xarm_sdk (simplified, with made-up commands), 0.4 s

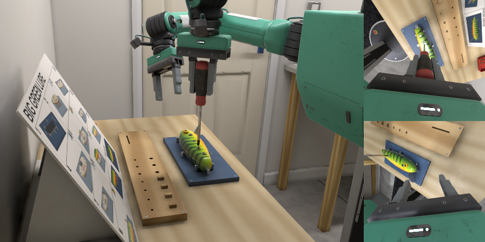R 513 -240 112, 0 50 -86, 50 -75 -44, 70. L 490 -17 183, 0 0 -100, 82 -57 0, 29. Base. Camera 747 725 387, -26 -90 -34, -96 27 3
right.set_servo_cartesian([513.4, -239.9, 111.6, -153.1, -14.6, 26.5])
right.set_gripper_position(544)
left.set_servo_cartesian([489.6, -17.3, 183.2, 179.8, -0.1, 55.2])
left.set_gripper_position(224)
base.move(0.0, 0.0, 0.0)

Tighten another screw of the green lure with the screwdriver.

right.set_servo_cartesian([513.6, -239.7, 111.4, -153.1, -14.6, 26.5])
left.set_servo_cartesian([490.5, -17.1, 181.9, 180.0, -0.1, 55.3])
left.set_gripper_position(144)
